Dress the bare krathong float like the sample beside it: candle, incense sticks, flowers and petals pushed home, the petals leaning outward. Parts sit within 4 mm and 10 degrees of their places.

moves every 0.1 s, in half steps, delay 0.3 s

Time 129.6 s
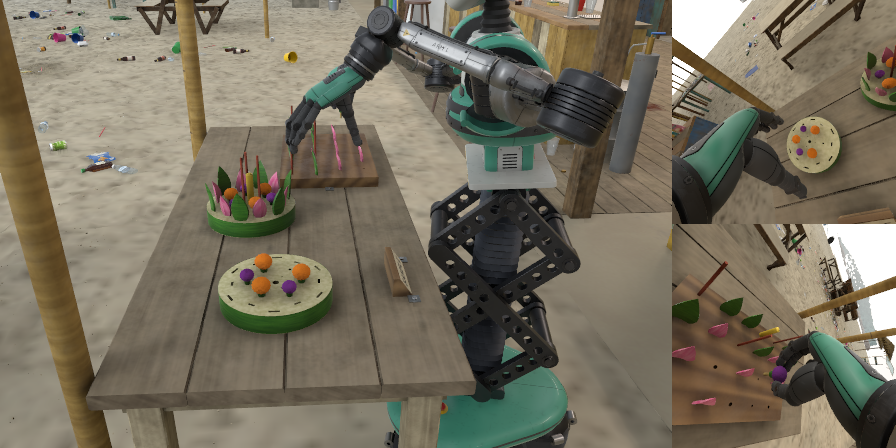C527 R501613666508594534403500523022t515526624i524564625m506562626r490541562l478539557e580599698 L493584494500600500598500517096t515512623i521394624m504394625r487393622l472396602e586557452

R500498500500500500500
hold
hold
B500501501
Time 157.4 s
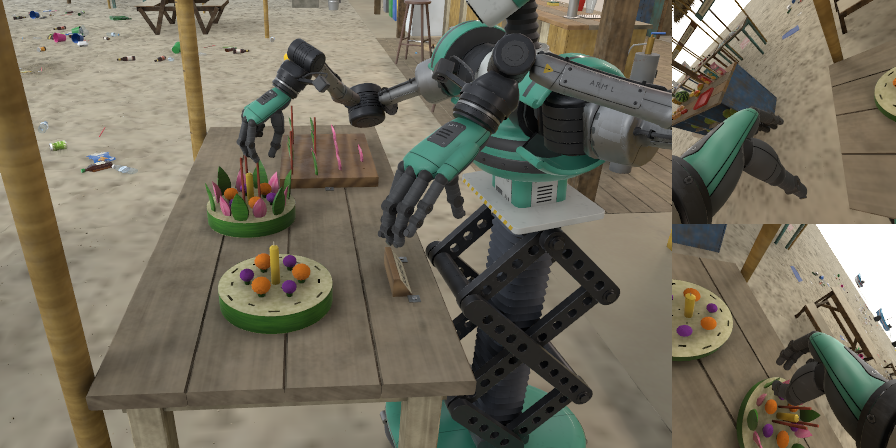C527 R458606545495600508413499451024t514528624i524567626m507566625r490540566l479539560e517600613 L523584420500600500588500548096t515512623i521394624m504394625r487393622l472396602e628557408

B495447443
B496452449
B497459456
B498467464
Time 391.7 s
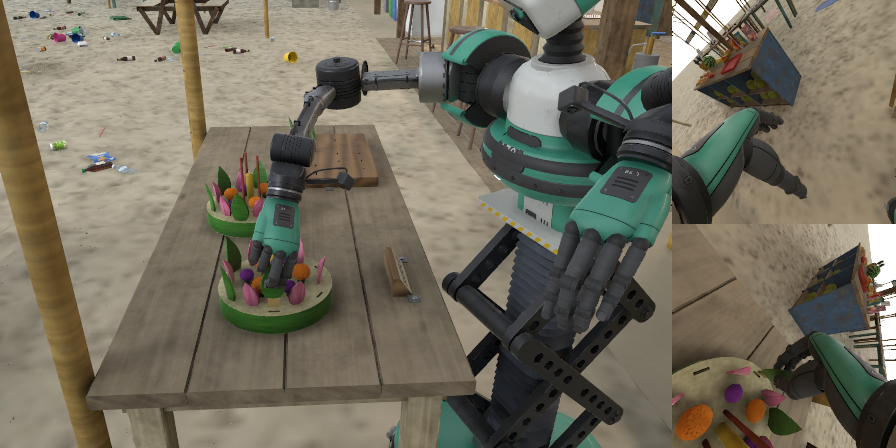C527 R470633457469595510511514402004t515536624i524554625m506554625r490541560l478541554e499572556 L562584375500600500573500568096t515512623i521394624m504394625r487393622l472396602e663557391

hold
R504506504
R508510506498498502500
R506510502
R498508498
R494506498
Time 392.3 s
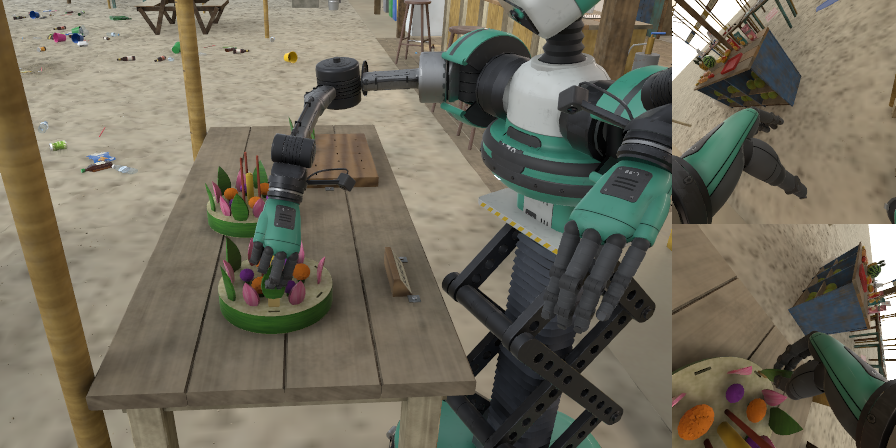C527 R470634458469595510511514402004t515536624i524554625m506554625r490541560l478541554e499572557 L562584375500600500573500568096t515512623i521394624m504394625r487393622l472396602e663557391

R496506498
R498506498
R496506498
R498510500
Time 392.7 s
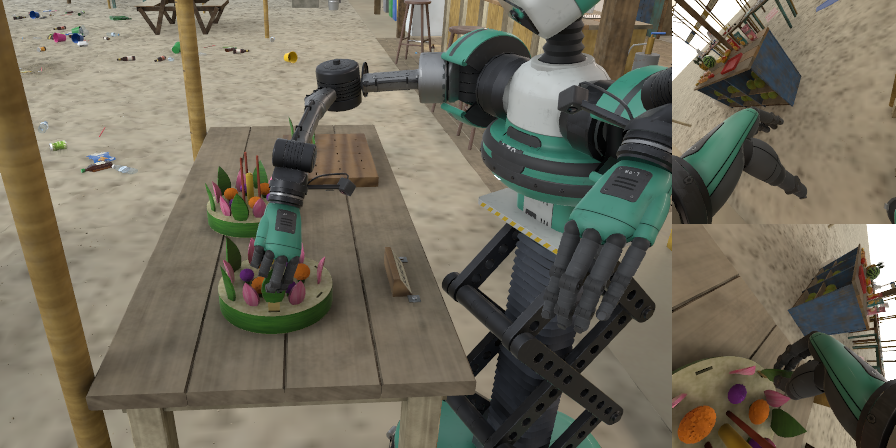C527 R470636457468594509511513402004t515536624i524554625m506554625r490541560l478541554e499573557 L562584375500600500573500568096t515512623i521394624m504394625r487393622l472396602e663557391

R500512500
R502514502
R502514502
R502514502
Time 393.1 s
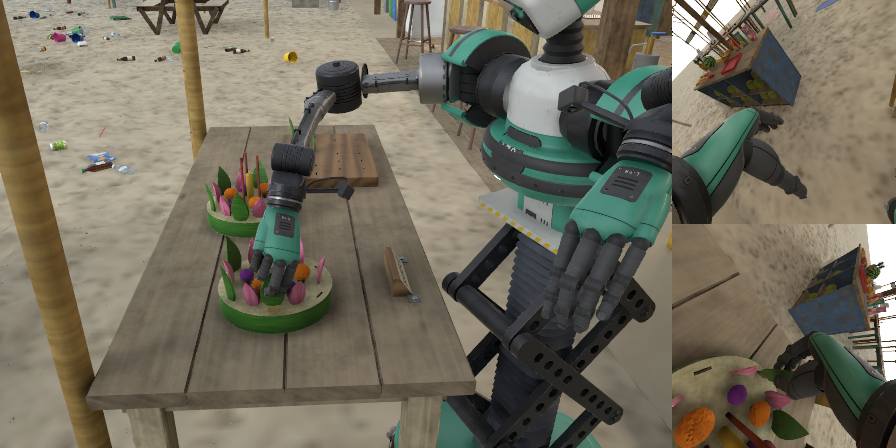C527 R470638457468594509511513402004t515536624i524554625m506554625r490541560l478541554e499574556 L562583375500600500573500568096t515512623i521394624m504394625r487393622l472396602e663557391

R500512500
R500508500
hold
hold
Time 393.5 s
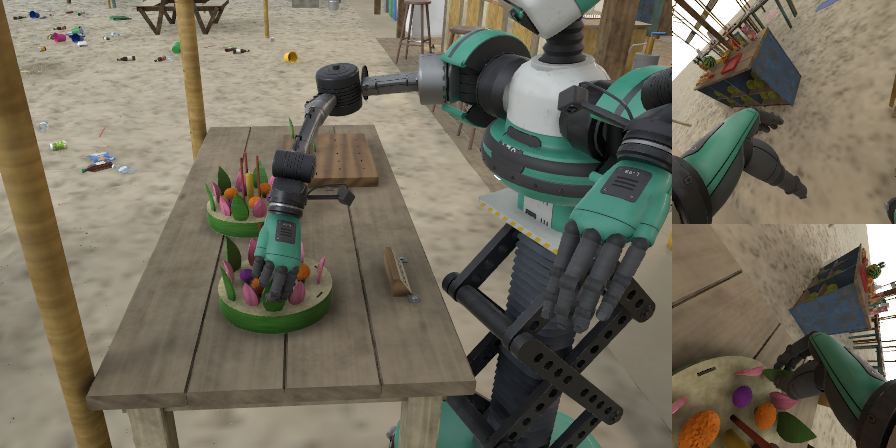C527 R470641457468594509511513402004t515536624i524554625m506554625r490541560l478541554e500576556 L562583375500600500573500568096t515512623i521394624m504394625r487393622l472396602e663557391

hold
Rt500505498m500497498
Rr500501499
Ri499498500l501500499
hold
Rt500504499m500498499
R500498500t500501500i500500499m500499500l500500501
Rt500499500m500501500
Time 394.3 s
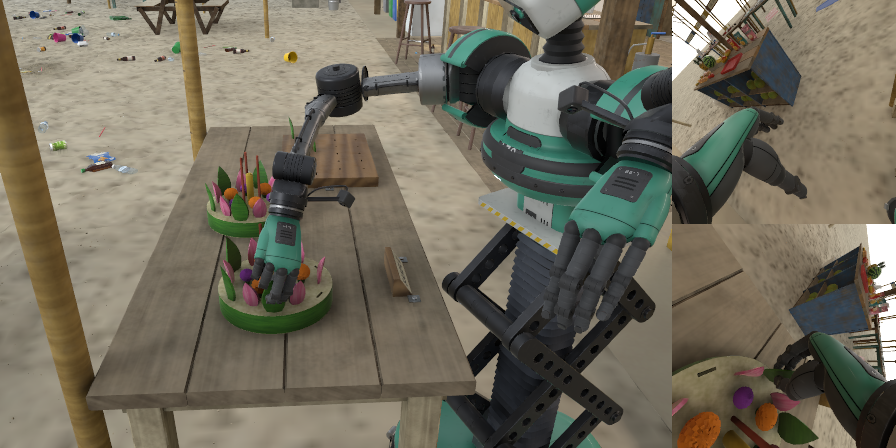C527 R470641457468594509511513402003t515536624i524554625m506554625r490542559l478541554e500576556 L562583375500600500573500568096t515512623i521394624m504394625r487393622l472396602e663557391

R500498500t500499500i501502500
Rt500498500i500502500m500502500
Rt500498500i500503500m500503500
Rt500494500i500508500m500508500r500499501
Rt500496500r500498503l500499502
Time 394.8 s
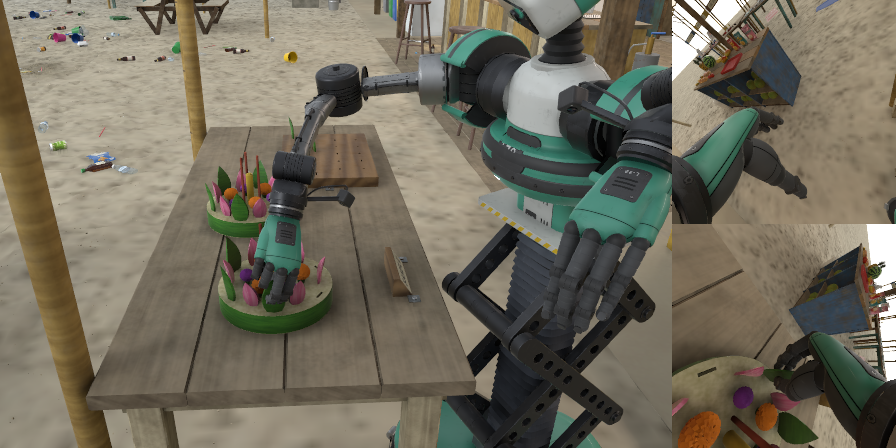C527 R470641457468594509511513402006t515534624i524555625m506555625r490542559l478541555e500576556 L562584375500600500573500568096t515512623i521394624m504394625r487393622l472396602e663557391

Rr500498503l501498503
Rm500502500r500498503
R500486500r500500502l501499502
R500466496r500500502l500500502e498482500
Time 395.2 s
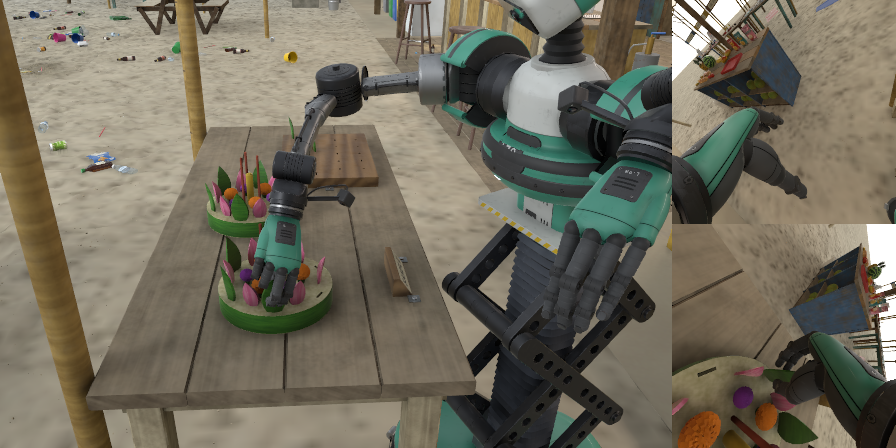C527 R470641457468594509511513402018t514530624i524563625m506563625r490540561l478540556e500576556 L562583375500600500573500568096t515512623i521394624m504394625r487393622l472396602e663557391

R500442496500504500500r500500502e496468500
R498422500500510500500r500500502e498462504
R493412516500516498500e501462518
R485410537498522498500r500501501e505462534
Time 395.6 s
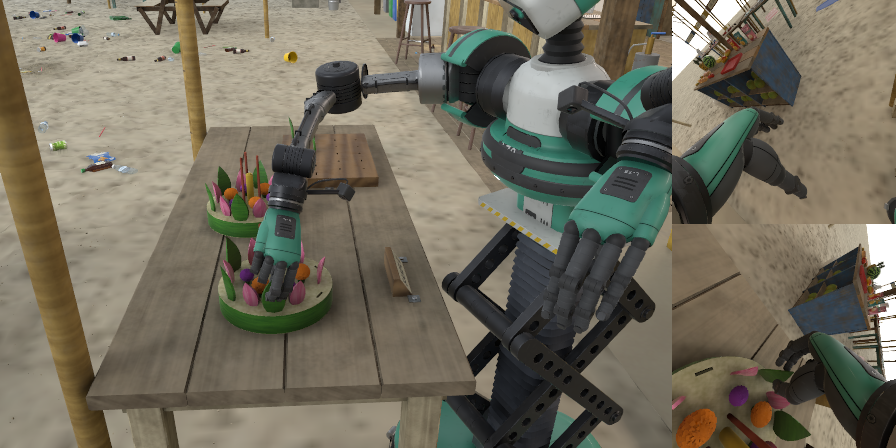C527 R470636457468594509511513401019t514529624i524564625m506564625r490540564l479539559e499574556 L562583375500600500573500568096t515512623i521394624m504394625r487393622l472396602e663557391

R478424561498528498500e510464552
R473436575500534500500e514472559
R473450581500536500500t501498500i499502500m500502500e518480561
R475464583498538498500
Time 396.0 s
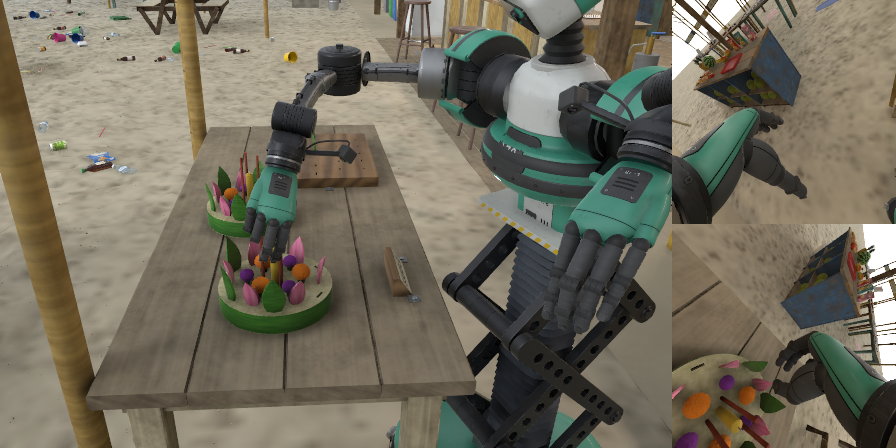C527 R468619462471595512498512401019t514529624i524564625m506564625r490540566l478539559e500566560 L562584375500600500573500568096t515512623i521394624m504394625r487393622l472396602e663557391

R475472577498536498500
R478482567500532500500
R482488547500522500500
R493494522
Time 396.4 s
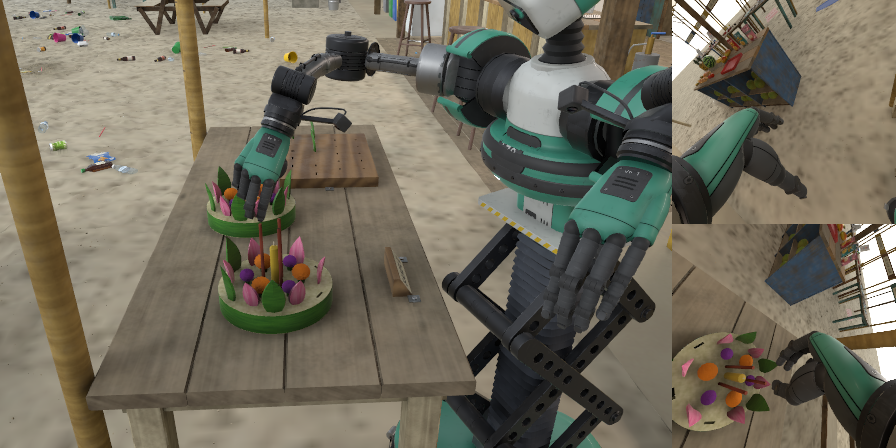C527 R463609480476595518472511405023t515528624i523565625m506565625r490540566l478539559e503562573 L562583375500600500573500568096t515512623i521394624m504394625r487393622l472396602e663557391

hold
R500500500
hold
B500497498
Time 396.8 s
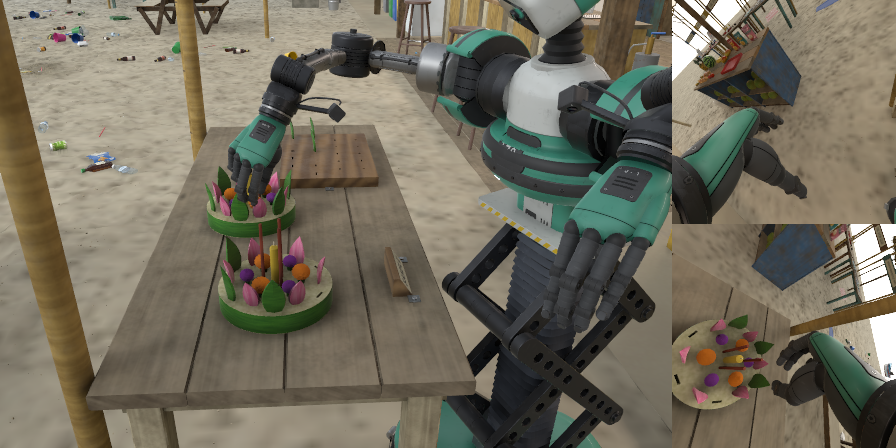C527 R460607488478596520460510409023t515527624i523566625m506566625r490540566l478539559e506561580 L562583375500600500573500568096t515512623i521394624m504394625r487393622l472396602e663557391

B500491491
B499482480
B498472470
B498463461
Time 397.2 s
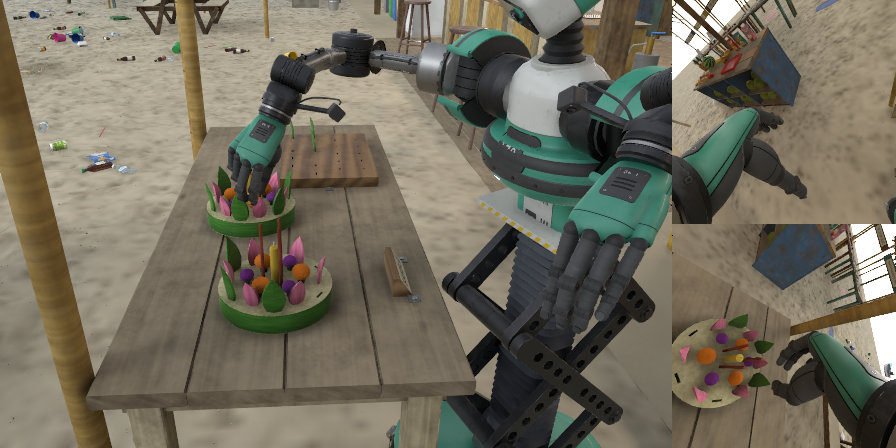C527 R460606489478595521460511409023t515527624i523566625m506566625r490540566l478539559e506561581 L562584375500600500573500568096t515512623i521394624m504394625r487393622l472396602e663557391

B497456453
B496450445
B496446440
B495443437
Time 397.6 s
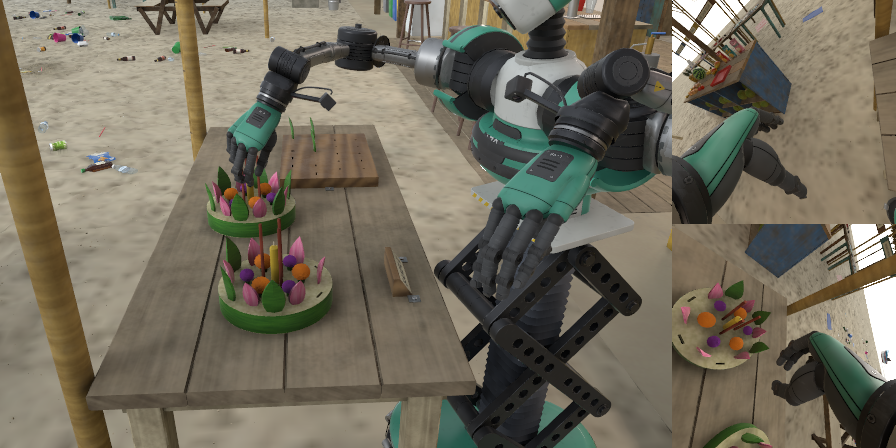C527 R455607515481595523451511413023t515527624i523566625m506566625r490540566l478539559e509561598 L546584392500600500579500561096t515512623i521394624m504394625r487393622l472396602e650557397

B495441435
B495440435
B495442437
B495445440
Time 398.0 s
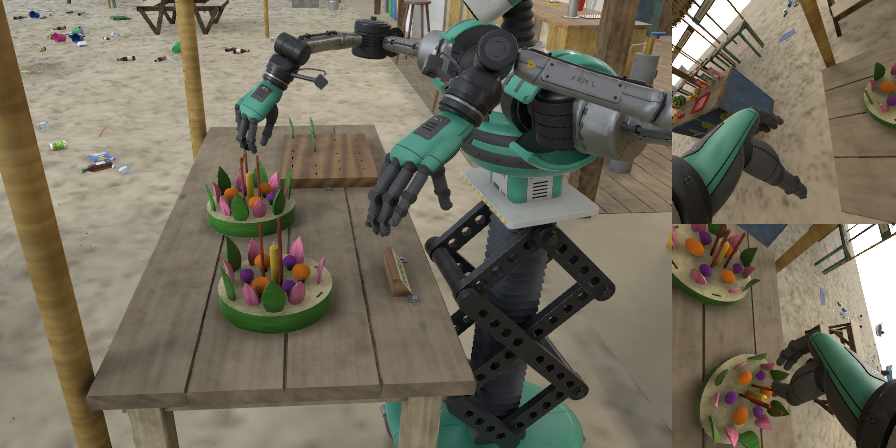C527 R453607564485595526436511424023t515527624i523566625m506566625r490540566l478539559e521561635 L520584427500600500589500546096t515512623i521394624m504394625r487393622l472396602e625557412

B496450445
B497456452
B498464460
B499472469
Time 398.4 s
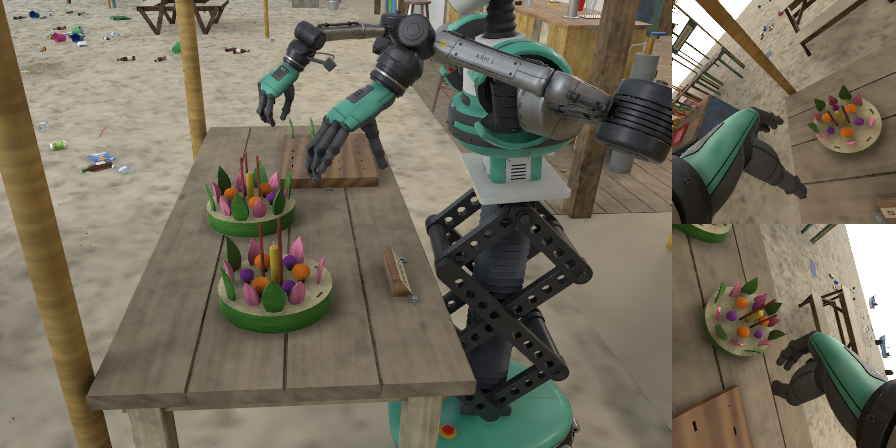C527 R460607615490596528423510437023t515527624i523566625m506566625r490540566l478539559e541561672 L501583468500600499596500528096t515512623i521394624m504394625r487393622l472396602e601557434

B499481479
B500490490
hold
hold
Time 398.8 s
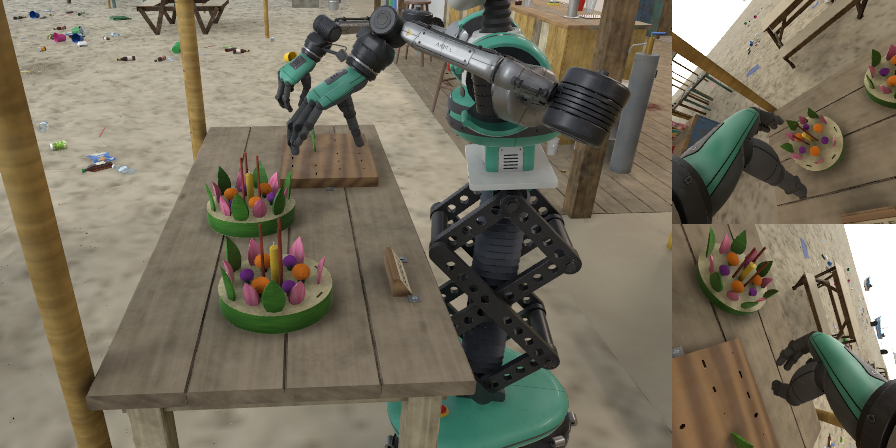C527 R469607644493596529417510445023t515527624i523566625m506566625r490540566l478539559e557561693 L493583493500600499598500518096t515512623i521394624m504394625r487393622l472396602e587557450

hold
hold
hold
hold
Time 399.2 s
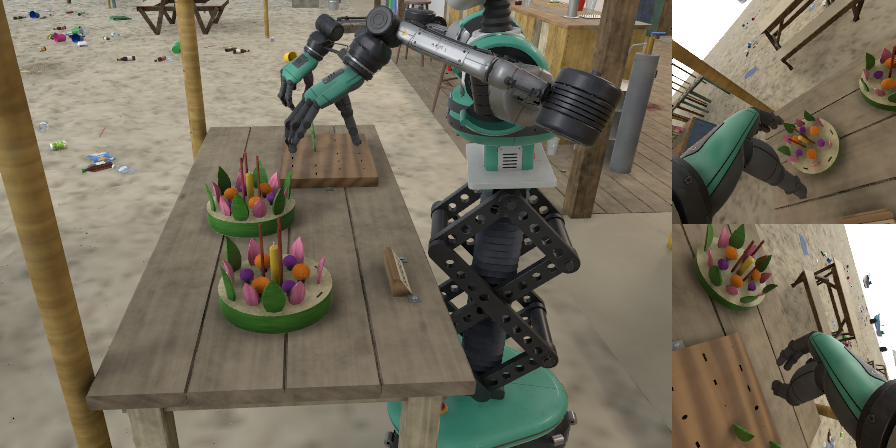C527 R470607645493595529416511446023t515527624i523566625m506566625r490540566l478539559e559561697 L493584494500600500599500517096t515512623i521394624m504394625r487393622l472396602e586557452

hold
hold
R505496524500512500500
R512492554498524500500
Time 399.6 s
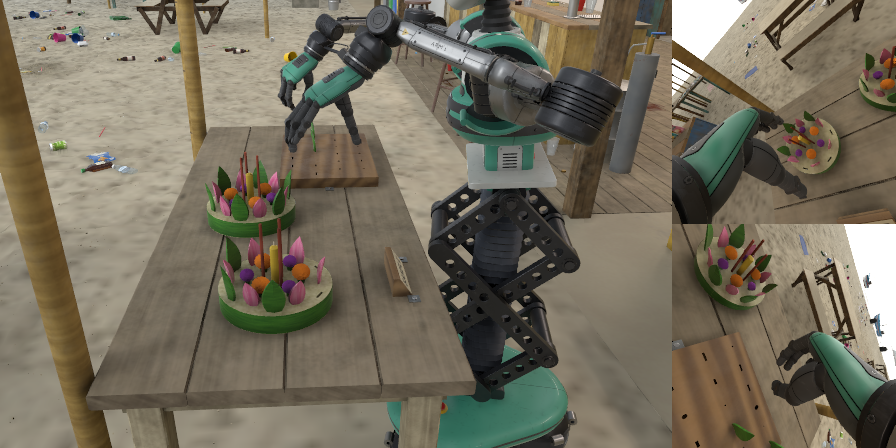C527 R470607646493595529416511446023t515527624i523566625m506566625r490540566l478539559e559561697 L493583495500600500599500517096t515512623i521394624m504394625r487393622l472396602e586557452

R517492575498532502500
R519500583498536502500
R519514585498538502500
R519530585498538500500
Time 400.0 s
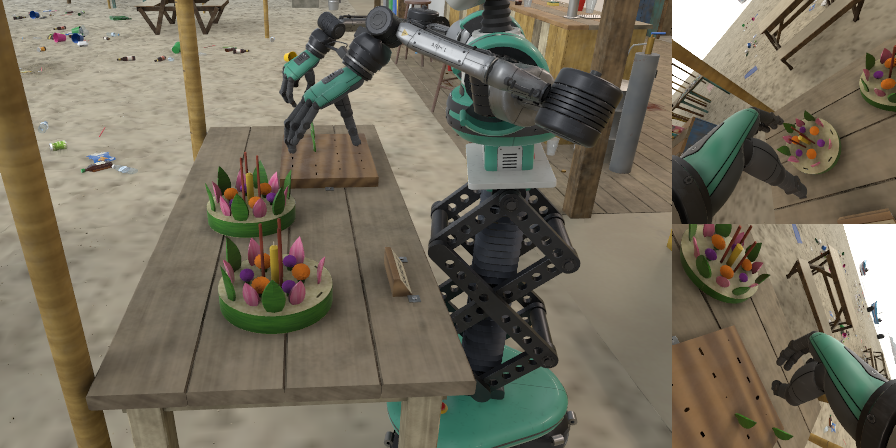C527 R472606653497596529411510456023t515527624i523566625m506566625r490540566l478539559e562562698 L493584494500600500599500517096t515512623i521394624m504394625r487393622l472396602e586557452

R519554577500534500500
R516576567500530500500e532514511
R510586544500520502500
R505580522500510502500
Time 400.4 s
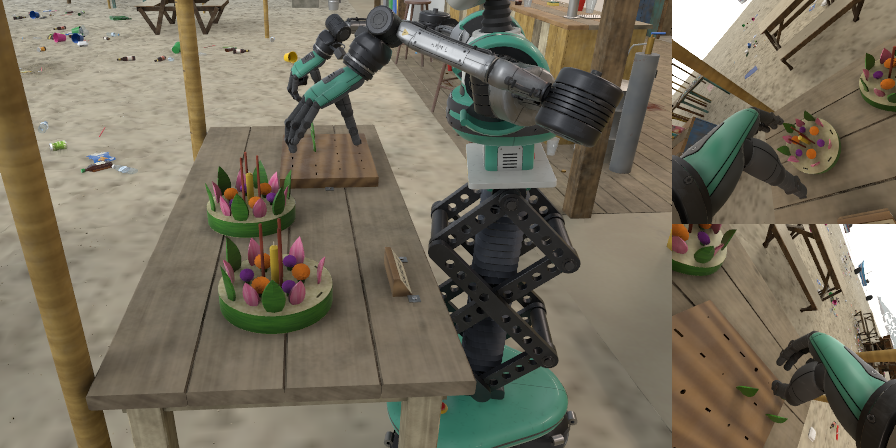C527 R476610671503596527402509482023t515527624i523566625m506566625r490540566l478539559e572564702 L493583494500600500599500517096t515512623i521394624m504394625r487393622l472396602e586557452

R504566508500504500500
R500548502
R500524500
hold
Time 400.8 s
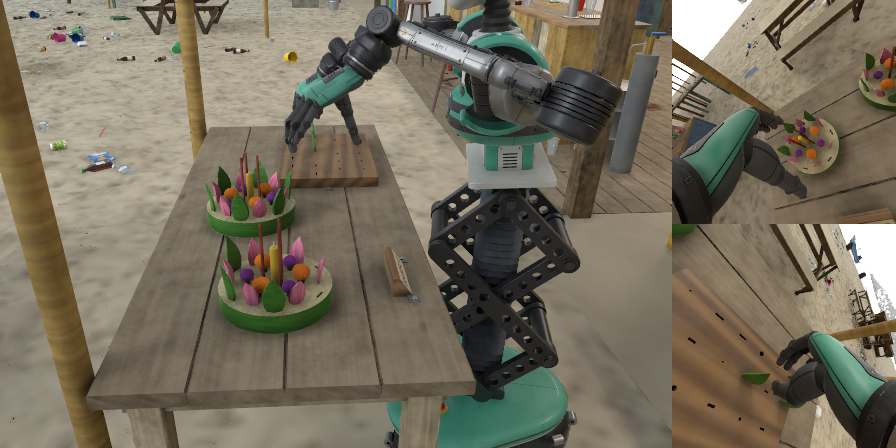C527 R479628679506596526400508495023t515527624i523566625m506566625r490540566l478539559e576568704 L493583495500600500599500517096t515512623i521394624m504394625r487393622l472396602e586557452

R500498500
hold
hold
hold
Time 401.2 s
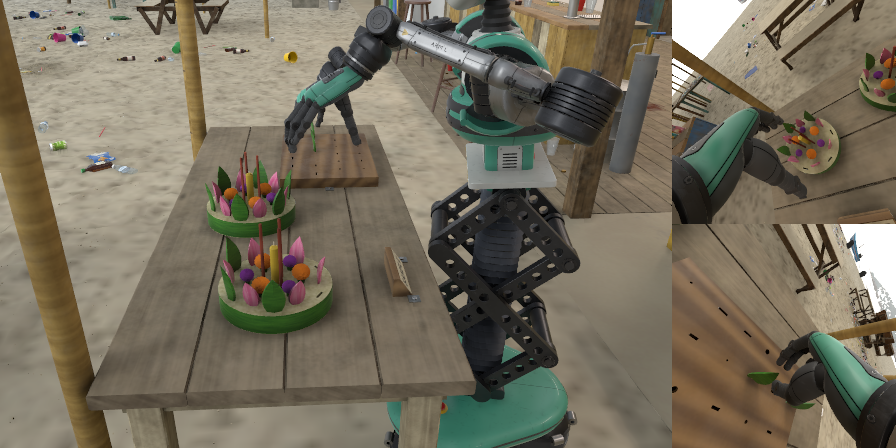C527 R479632679507596526400508495023t515527624i523566625m506566625r490540566l478539559e576569704 L493583495500600500599500517096t515512623i521394624m504394625r487393622l472396602e586557452

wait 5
R500508502
R502516504
R504526502498500498500
R504532502
R504536500
R504534500t500502500i500498500m500498500
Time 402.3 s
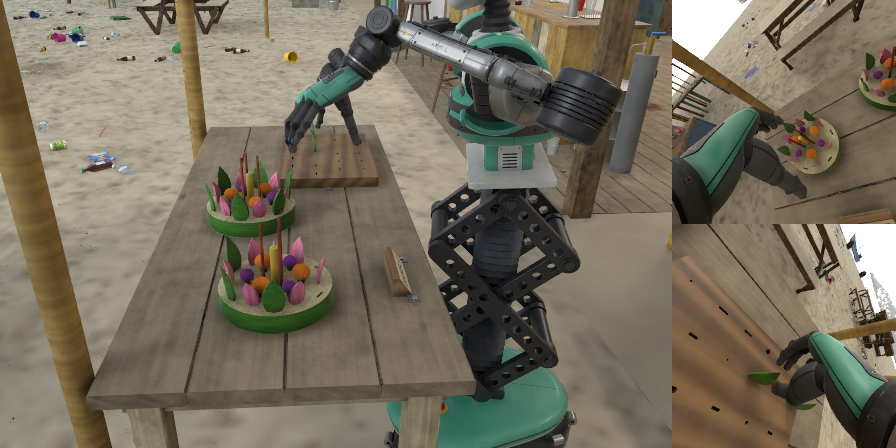C527 R479634679507596526400508495023t515527624i523566625m506566625r490540566l478539559e575570704 L493583495500600500599500517096t515512623i521394624m504394625r487393622l472396602e586557452

R506528500t500505500i500496500m500496500
R504518500t500502500i500498500m500499500
R502508500t500504499m500499499r500500499
Rt500501500i500499500m500498500r500499500
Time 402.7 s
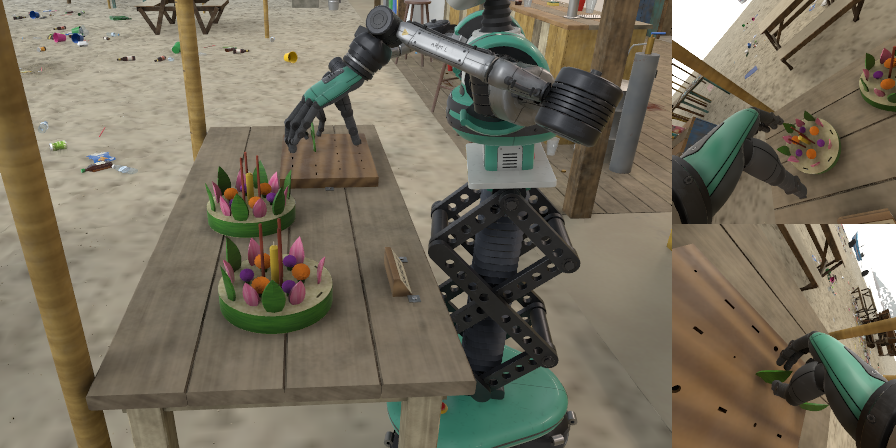C527 R479641680508596526401509495023t515528624i523565625m506565625r490540566l478539559e575572703 L493583495500600500599500517096t515512623i521394624m504394625r487393622l472396602e586557452

Ri500499500m500499500r500500499
Rt500502500i500498500m500499500r500501498l501501498
Rt499503500i500496500m500497500r500501500l501500500
R500500500t499503500i500496500r500500501
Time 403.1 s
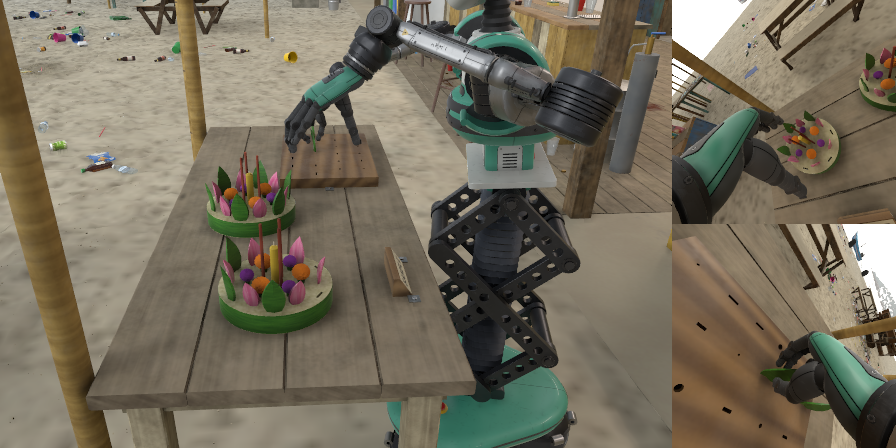C527 R480644680507596526401509495016t516532624i523563625m506562625r490540566l478539559e575572703 L493583495500600500599500517096t515512623i521394624m504394625r487393622l472396602e586557452

Rt500503500i500496500m500496500
Rt500503500i500495500m500496500l500500501
Rt500503500m500496500
Rt500503500i500495500m500496500
Rt500499500i500499500m500501500
